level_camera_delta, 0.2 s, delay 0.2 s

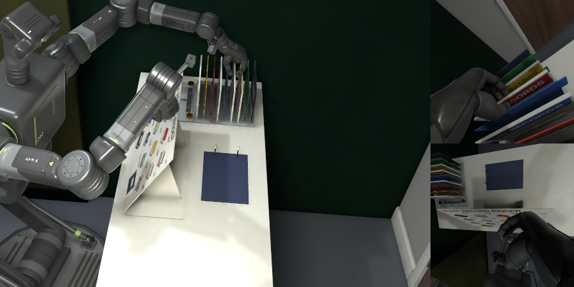R -86 1016 1261, -51 48 71, 56 82 -14, 34, tips 15 22 124, 24 72 125, 6 71 125, -10 40 66, -21 39 60. L 176 1228 1713, 5 100 7, -100 5 2, 9, tips 15 -35 124, 24 -59 125, 6 -59 125, -10 -40 66, -22 -39 60. Base. Camera 1383, 6 68 73, 100 -9 0

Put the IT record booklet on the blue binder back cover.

R501500500500500500501t500500500i500500500m500499500r500500500l501500500 L499504500500500501492t500497500i500506500m500503500r500500500l500500500 B500500500
